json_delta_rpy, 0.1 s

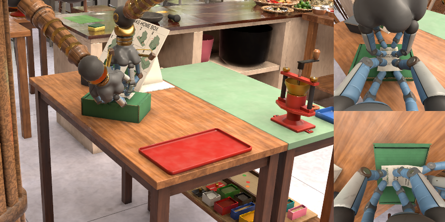R 732 -70 88, 0 0 -100, -78 63 0, 30, tips 0 -24 179, 26 0 179, 0 26 179, -24 0 179. L 648 -80 99, 81 8 -58, 48 -66 58, 30, tips 0 23 178, 23 1 179, 0 -27 179, -29 2 179. Base. Camera -909 -846 724, 87 32 -37, 36 -93 4

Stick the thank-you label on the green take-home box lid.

{"right": {"grip": 0.21}, "left": {"position": {"x": -6.2, "y": -0.5, "z": 0.3}, "grip": 0.15, "middle": {"middle_x": 0.1, "middle_y": 2.0, "middle_z": -0.1}, "ring": {"ring_x": 1.4, "ring_y": -0.6, "ring_z": 0.7}}}
